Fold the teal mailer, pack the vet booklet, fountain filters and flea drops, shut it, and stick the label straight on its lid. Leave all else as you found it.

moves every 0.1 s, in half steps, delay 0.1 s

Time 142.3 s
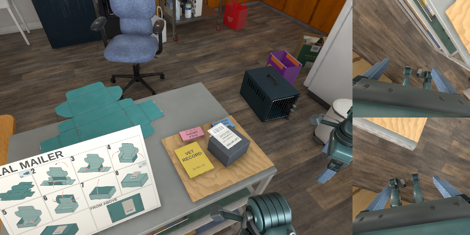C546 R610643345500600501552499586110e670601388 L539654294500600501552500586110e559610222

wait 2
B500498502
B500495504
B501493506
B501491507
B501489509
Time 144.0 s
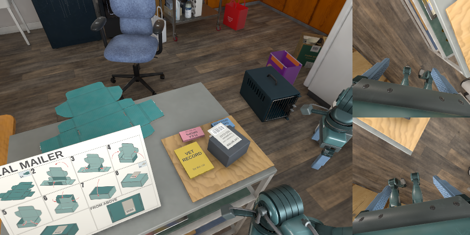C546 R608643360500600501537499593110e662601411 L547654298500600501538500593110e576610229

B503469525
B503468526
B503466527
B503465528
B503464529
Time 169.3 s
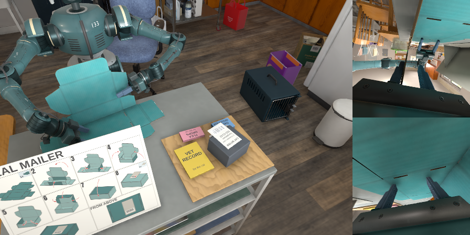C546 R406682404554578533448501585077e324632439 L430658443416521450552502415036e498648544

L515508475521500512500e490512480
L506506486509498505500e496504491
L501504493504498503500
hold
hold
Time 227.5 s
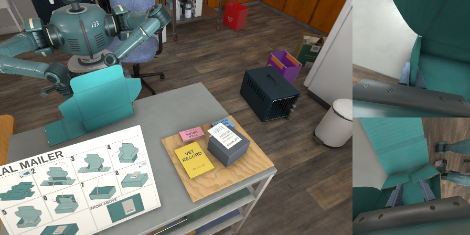C546 R392668430508599510451495587044e315611441 L440680454533578447416500446009e478599514

hold
hold
hold
L507526501
L501502497496502495490
L501496497495500494500
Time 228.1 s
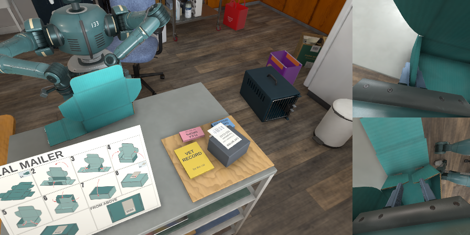C546 R392668430507599510451495587044e315611441 L440680454533579448415500447009e477598514

L503494496495498494500
L505492497495498494500
L505494497
L505496497
hold
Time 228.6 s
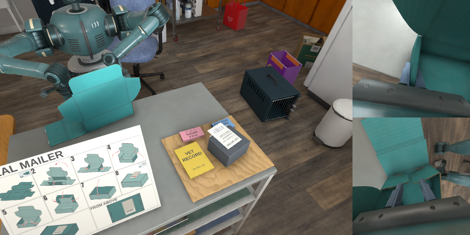C546 R392668430507599510451494587044e315611441 L440679454535579449416503446009e477598514

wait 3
L505506497492498497506
L505514497
R497532504 L505520497
L505526497
L505534497
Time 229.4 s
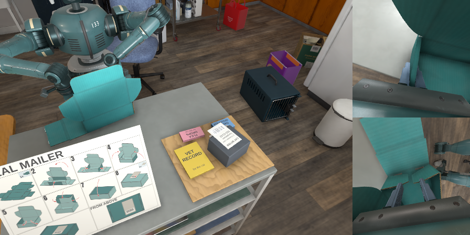C546 R392668430507599510451495587044e315611441 L440680454534578448416501446009e477599514

L505542497
hold
hold
hold
L504524498498500496490
R496528502507500505477 L501510497499502498500
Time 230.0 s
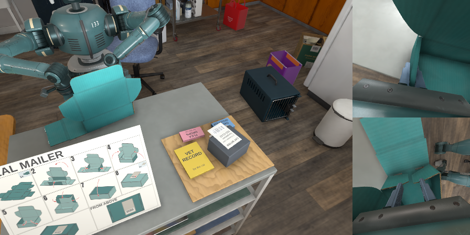C546 R392668430507599510451495587044e315611441 L440680454534578447416500446009e477599514

R498504501504500503500 L501508497500502500500
R496478502502496499460
R470462503497478488500
R437456499491458478500 L501510497500500500500
R410464497490440469500 L502508495499506498500
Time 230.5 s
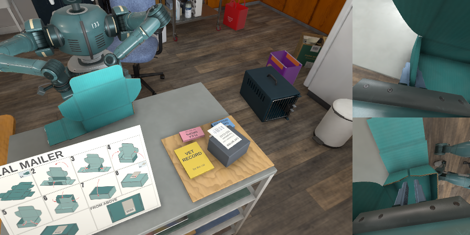C546 R387662430512599508441500581008e304610443 L440680454533578447415500447009e478599514

R397474499487430464500 L503508492497510499500
R393502499481432460500e356542565 L505510491500510500500
R395532495478438459500 L506510490500510500500
R401552492475444459500 L508510489499510498500
R406560494475448459500 L506508488499510498500
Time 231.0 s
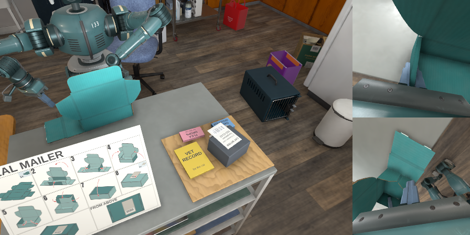C546 R359662429542590507413539530000e267623463 L440680451528578444411500455008e480599516

R409558495476452460500 L506510490497508499500
R413556495475454463500 L505510491498508501500
R436542496481464474500 L505510493500508500500
R471520496492484488500 L505510496499504498500
hold
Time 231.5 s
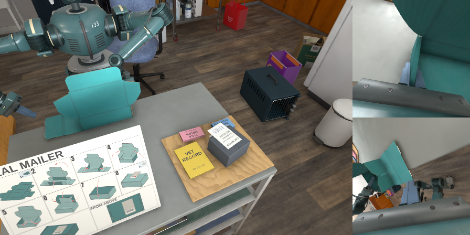C546 R338675428566574512427567487000e254628479 L441680449524578442407500462008e481599517

R500502500
R500502500498500501500
hold
hold
R505528497501498497500
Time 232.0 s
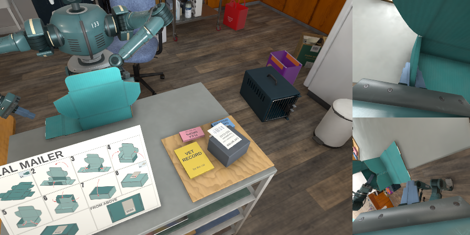C546 R338675428566574512427567486000e254629480 L441680449524578442408500462008e481599517

R509556496502498495500
R509562496504500494500
R514552497501500493500
R526532503500500496500
R536508509501500497500
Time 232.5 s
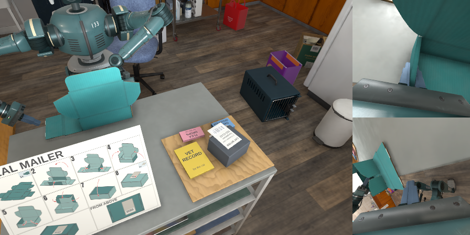C546 R341688427570570513431571487000e256630475 L441680449524578442407501462008e481599517

R540480514501500497500
R539462512
R530460508498498501500
R520468495499496503500
R521482470496494502500
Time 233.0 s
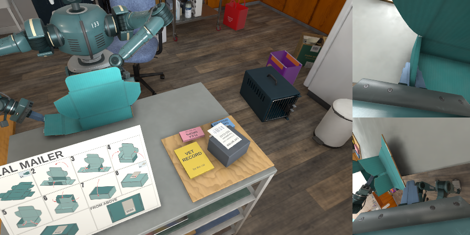C546 R350681430570570514431571486000e258630473 L441680449525578442408501461008e481599517

R527494445493492499500e533496453
R532494433492490497500e545494445
R535486439490488503540
R536466465486484511540
R538444491481484520540
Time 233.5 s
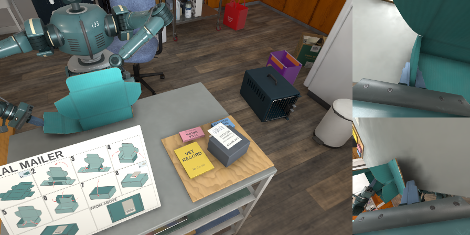C546 R358676416566574516432567471010e269628460 L441680449525578443408501461008e481599517

R541436507476490534540
R545440514473498544537
R552452519474504542500
R561466524478504533500e560446469
R564484527483504524500
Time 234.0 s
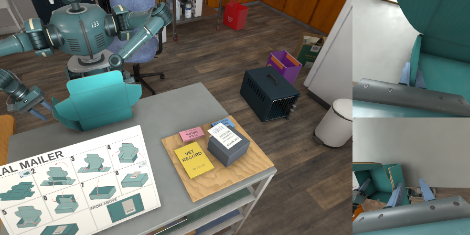C546 R369661419539592500416535459051e282615451 L441680449525578443408501461008e481599517

R563486525485504516500
R561494526491502509500
R558504523495500503500
R552516519498498492500
R544526518503496483500
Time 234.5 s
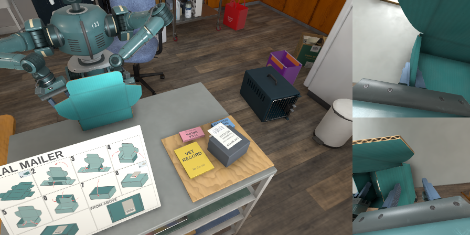C546 R387660426531595489413524458055e296611446 L441680449524578442408500462008e481599518

R534530519505494473500
R524532517503492470496
R514528511491498486500
R506526504478506509491
R503524496467510518500
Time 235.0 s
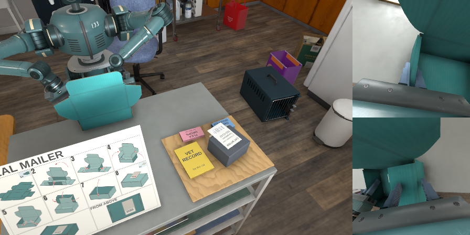C546 R392668430543589484417531454046e294615445 L441680449524578442407501462008e481599518

R498524492463512520491e542474491
R496524491463514520500e547474491
R497526493466514517490
R494526492469512510500 L500508500
R495524494476508505492
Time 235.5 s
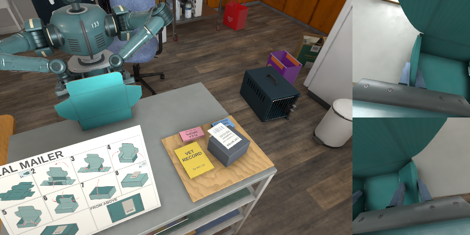C546 R391672428526584452409505459029e305610443 L441680449524578443408501462008e481599517

R494524492482506500500
R495522494488502497494
R492518493
R489518492500500500490
R489520492501500502490
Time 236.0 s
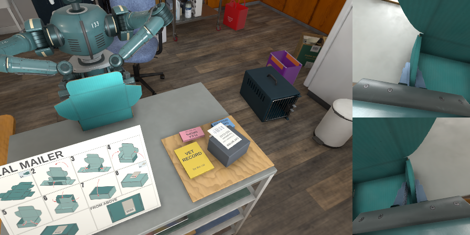C546 R390675427526576440408501461019e305612443 L441680449524578443408501462008e481599517

R492520493500500504491
R492520493501502506491
R492518493501502506491
R492514493
R495510494
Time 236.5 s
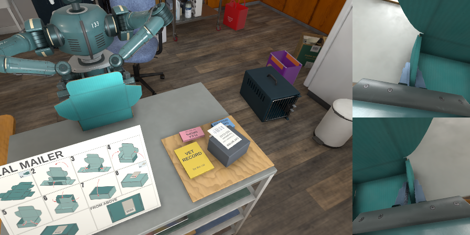C546 R390675427528576441408503461016e304613443 L441680449524578443408501462008e481599517

R495506494
R495502494
R495502494
R497504495498500505493
R497504495500500504494
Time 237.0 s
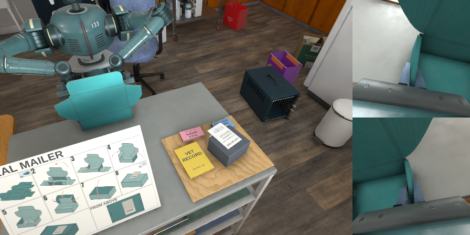C546 R390674426527576441408502461012e305612443 L441680449525578443408501461008e481599517

R497504495500500504495
R498504496501500502495
hold
hold
R498516496500498500506 L499508498497502499506
R496528497
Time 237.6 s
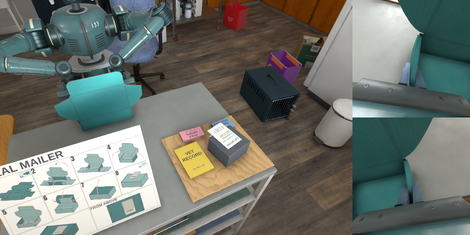C546 R389674426525576440408500461009e305612443 L441680449525578443408501461009e481599517

R496540495
R494550496504498503506
R494552496
R494548496 L499508498496502500500
R494540496503498501500
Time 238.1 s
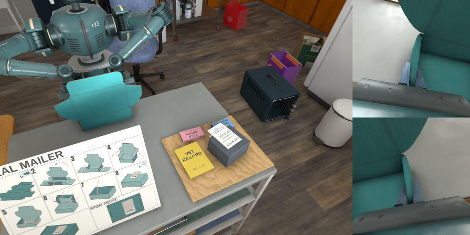C546 R389679426525576440408500461010e306615442 L441680449525578443408501461009e481599517

hold
hold
L502518499
L504526500
L507534501
L509542500
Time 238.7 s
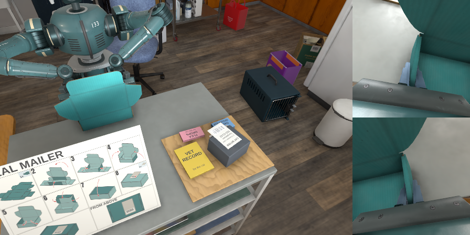C546 R389679426525577441408500461009e306615442 L441680449525578443408501461009e481599517

L510542502
L510540502497502499506
hold
hold
hold
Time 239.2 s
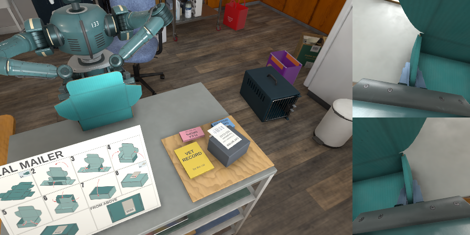C546 R389679426525577441408500461009e306615442 L441680449524578443408500461009e481600517

hold
hold
R498518496500498500490 L504522500499500498515e500504496
R501502497500500500500 L500504500500500500521e497494499
R502498499 L496492502e499494503
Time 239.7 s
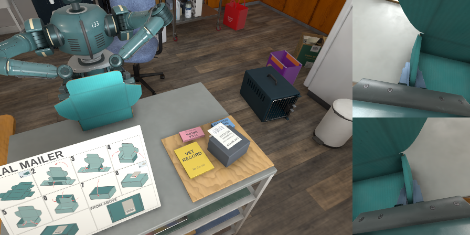C546 R389679426524578442408500461009e306614442 L441681450524579444408501461016e480598517

L495480509e502488508
L491454522
L487428533
L483416537
R500500500 L488420535500496500540
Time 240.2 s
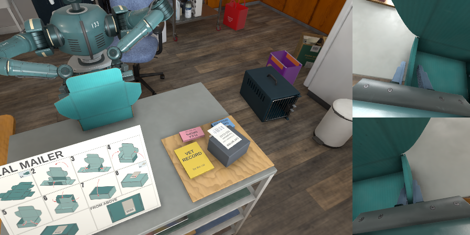C546 R390679426525577441408500461009e306614442 L439668455524578443408500461030e481590525

R500492500 L511442517504480509540
R499482498 L537466498507460519540e503488521
R500480496 L561488479510444526540e505502506
R498482492 L574502469512434530540
R493488481 L578508464513428531540
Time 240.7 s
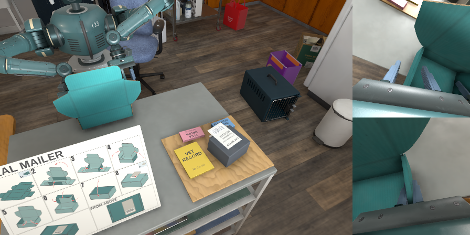C546 R389674425525577441408500461009e305612443 L450657455529587460432489427068e483588529

R489494472499498498500 L578508464511428532540
R485498465 L576506465511428532533
R486498462 L575504466512428530500
R486498462500498500500 L573504462512428530500
R484498463 L572504461510430531500
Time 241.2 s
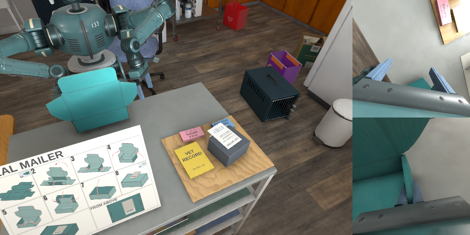C546 R386673416526577442408500460009e299613444 L470658445518598489500489401110e483596522

R484498463 L569504464510432531500
R488498466 L566504466509434529500
R491498478e491494504 L542502477506458517500
L516500492501484506500
L504498498
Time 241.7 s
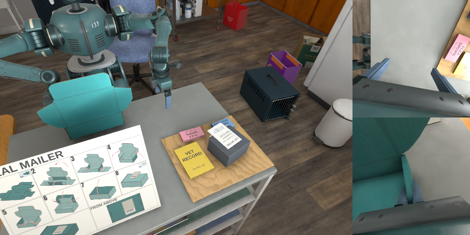C546 R383673409526577442409500459009e296612445 L483659438499600501545501411110e479604513

hold
hold
hold
hold
R498500501 L501500502
hold
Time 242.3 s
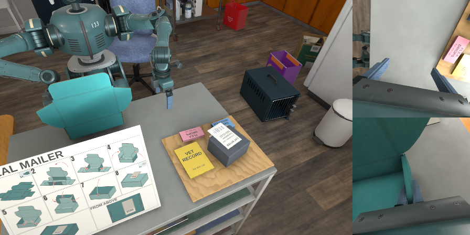C546 R383673409526577442409500460009e296612445 L483658438500600500545500411110e479604513

hold
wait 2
B500502500
B500504500
B501507500
B501510499
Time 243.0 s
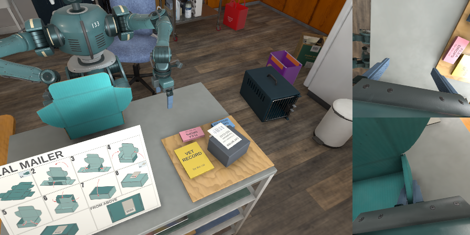C546 R384673410526577442409500460009e297612446 L484658438500600500545500411110e481604514

B501512499
B501514499
B502516499
B502518499
B502521499
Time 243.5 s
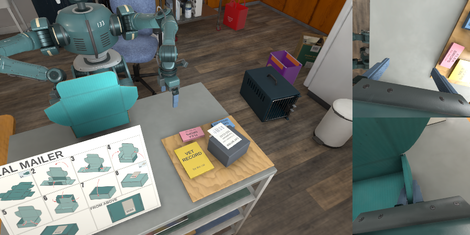C546 R390673412526577441408500460009e305612449 L491658440500600500545500411110e489604516

B502523499
R501500502500498500500 B502525499
L500500500 B503527498
B503528498
B503530498
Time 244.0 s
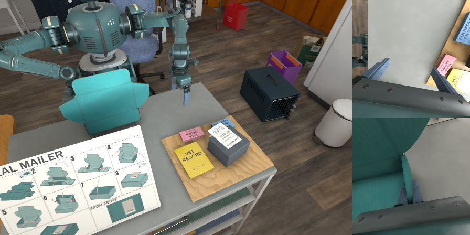C546 R403673417526577442409500460009e317612454 L504658444500600500544500410110e502604520

B503532498
B503533498
B503534498
B504535498
B504537498
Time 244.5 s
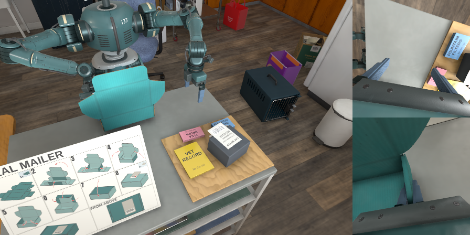C546 R419673422525577441408500460009e334612460 L520658449500600500544500410110e519604525

B504538498
B503538498
B503538498
B504539498
B504539498
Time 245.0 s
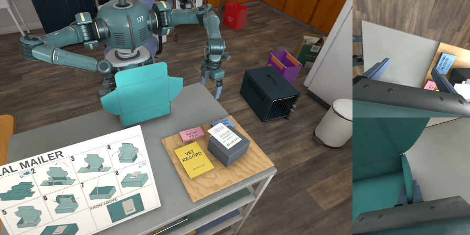C546 R440673429525577441408500461009e354612468 L542658455500600500543500410110e540604531

B504539498
B504539498
B504539498
B504539498
B504538497
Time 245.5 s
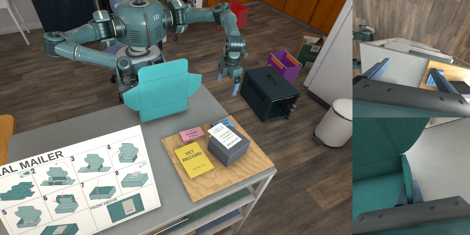C546 R460673436524577441408500462009e374612475 L562658461500600500542500409110e560604536

B503537497
B503536498
B503536499
B504534498
B504533498
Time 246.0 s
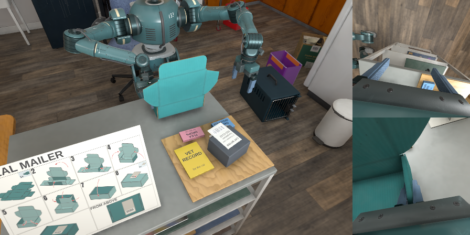C546 R476673441524577441407500463009e392612481 L578658466500600500542500409110e579604541

B503531498
B502530498
B503528498
B503526499
B502524499
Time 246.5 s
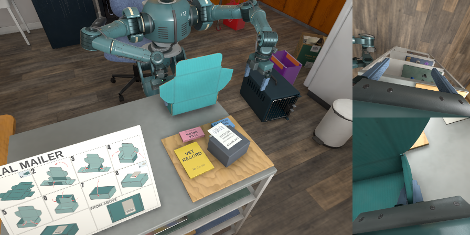C546 R492673446523577440407500463009e407612486 L593658469500600500541500409110e594604545

B502523499
B502521499
B502518499
B502516499
B501514499
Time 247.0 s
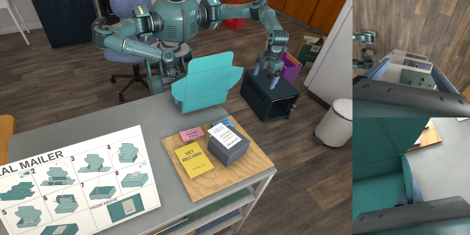C546 R503673449523577440407500464009e418612490 L605658472500600500540500409110e605604548

B501511499
B501509499
B501506500
B500504500
hold
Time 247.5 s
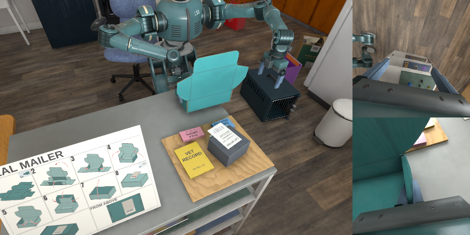C546 R507673450523577440407500464009e422612491 L609658473500600500540500408110e609604549

B500502498
B500503496
B501505492
B501508488
B501511485
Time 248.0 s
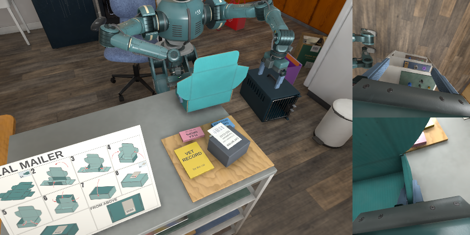C546 R506673451522577440406500466009e422612494 L608658471500600500538500408110e610604547

B501513483
B501514480
B501516476
B502519473
B502521470
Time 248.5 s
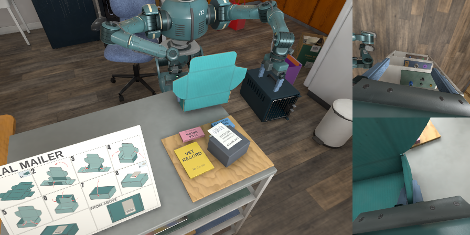C546 R502673453517577438404500473009e422612503 L606658466500600500531500405110e614604540

B502523467
B503524465
B503526462
B503528460
B503530458
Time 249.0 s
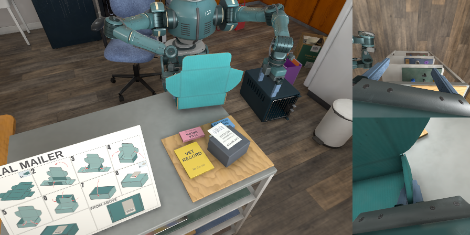C546 R496673457509577437401500486009e423612518 L601658456500600500518500402110e619604528

B504531456
B504532453
B504533451
B504534450
B504535449
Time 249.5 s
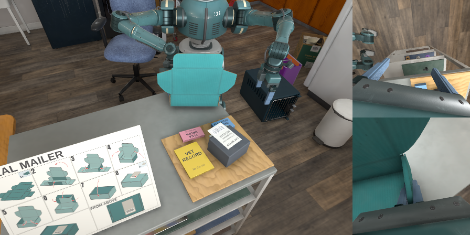C546 R490673464497577436400500504009e429612537 L592658444500600500500500400110e623604511

B504537447
B504538446
B505538445
B505538445
B505539444
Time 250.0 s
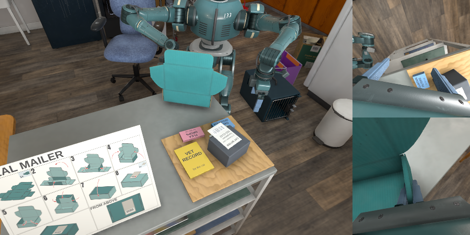C546 R483673474483577438404500527009e439612558 L579658431500600500477500403110e624604491

B505539443
B505539443
B505539444
B505539444
B505539444
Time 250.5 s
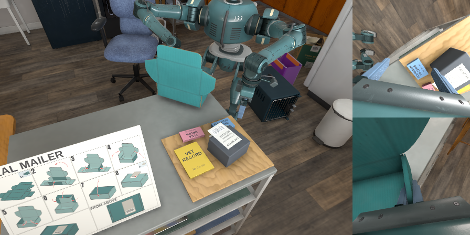C546 R479673485470577444412500547009e455612576 L563658423500600500457500410110e620604471

B504539444
B504538445
B505537446
B505536448
B504535449
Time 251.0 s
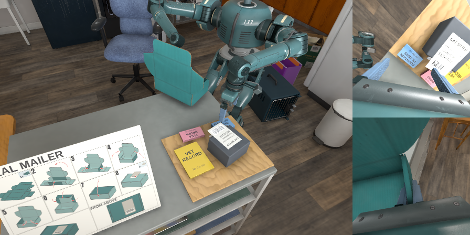C546 R477673495460577451423500563009e473612591 L548658418500600500440500420110e612604453

B504534450
B504533452
B503532454
B503531456
B503529458
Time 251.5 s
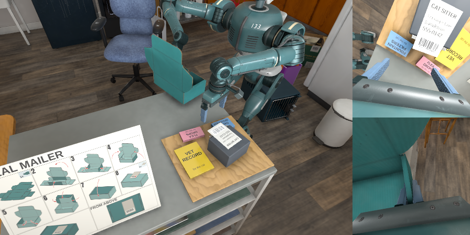C546 R478673505451577459436500577009e491612600 L533658416500600500426500432110e603604439

B503528460
B503526463
B503524465
B502522468
B502520471
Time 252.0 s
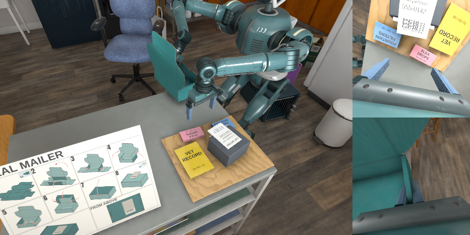C546 R479673513446577467448500585009e506612604 L521658417500600500417500444110e594604429

B502518474
B501517476
B501514479
B501512483
B501510486
